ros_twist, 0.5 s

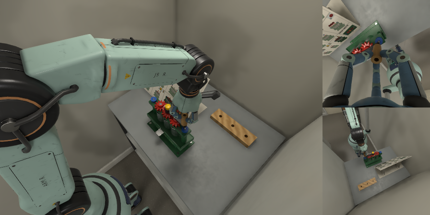R 438 -23 1137, 0 6 -100, -91 -42 -2, 19, tips 0 -17 146, 16 9 146, -15 9 146. Base. Camera 193 -245 1659, 32 48 -82, 77 -63 -7

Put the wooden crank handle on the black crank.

twist: {linear: {x: -0.001, y: 0.002, z: -0.026}, angular: {x: 0.00, y: 0.00, z: 0.00}}
gripper: {position: 0.007}
thumb: {thumb_x: 0.000, thumb_y: -0.033, thumb_z: 0.016}
index: {index_x: 0.043, index_y: 0.025, index_z: 0.025}
middle: {middle_x: -0.042, middle_y: 0.024, middle_z: 0.025}
cmd_vel: {linear: {x: 0.000, y: 0.000}, angular: {z: 0.000}}
